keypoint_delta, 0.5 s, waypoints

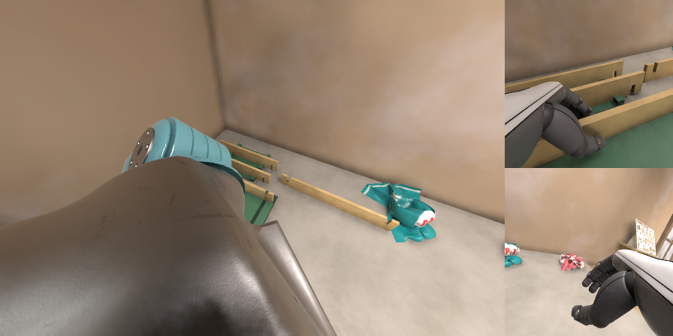R 505 452 -174, 22 83 51, 89 -39 25, 34, tips 15 22 124, 21 71 125, 4 71 125. L -112 580 478, 51 82 -27, -48 0 -88, 25, tips 15 -24 124, 21 -65 125, 5 -65 126. Base. Head 69 48. Camera 607, 0 74 67, 100 0 0

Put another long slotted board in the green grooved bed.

R500500500496502499504498501t500500500i500500500m500500500 L500490500496501493504501508t500502500i500493500m500494499 B500500500
